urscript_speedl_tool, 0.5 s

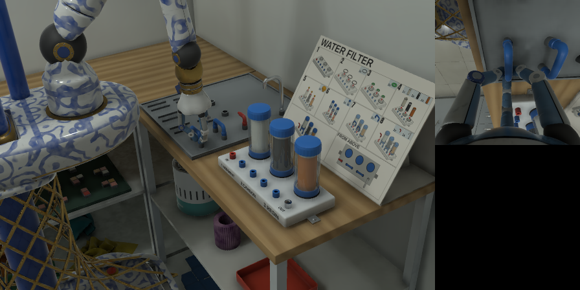R -94 741 1266, 5 100 4, 100 -5 -2, 6, tips 0 -9 146, 9 4 147, -13 6 146. Base. Camera 782, -3 52 85, 100 6 0

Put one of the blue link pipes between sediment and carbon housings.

speedl(in_tool([-0.042, 0.027, -0.043, 0.00, 0.00, 0.00]), a=5)
rq_move(255)
set_thumb([0.000, 0.000, 0.000])
set_index([0.000, 0.000, 0.000])
set_middle([0.002, 0.002, 0.000])
set_base([0.000, 0.000, 0.000])
